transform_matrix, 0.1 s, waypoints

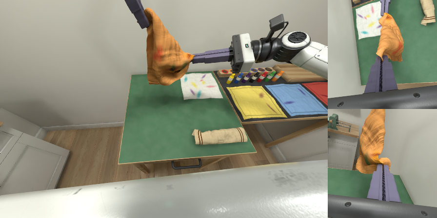R 517 -162 1103, 32 91 -26, 94 -28 19, 2. L 514 12 1222, 25 -37 -89, -96 2 -27, 2. Base. Head -6 54. Camera 143 -7 1323, 58 -6 -81, -10 -100 0
right matrix: -0.098 0.942 0.320 0.517 0.307 -0.277 0.910 -0.162 0.947 0.188 -0.262 1.103; gripper: 0.002
left matrix: -0.117 -0.962 0.245 0.514 -0.927 0.017 -0.375 0.012 0.356 -0.271 -0.894 1.222; gripper: 0.002
base: 0.000 0.000 0.000
head: -0.098 0.949

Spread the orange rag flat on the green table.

right matrix: 0.064 0.949 0.309 0.513 0.214 -0.316 0.924 -0.159 0.975 0.007 -0.223 1.084; gripper: 0.004
left matrix: -0.100 -0.956 0.277 0.517 -0.965 0.026 -0.259 -0.004 0.241 -0.293 -0.925 1.249; gripper: 0.004
head: -0.101 0.949
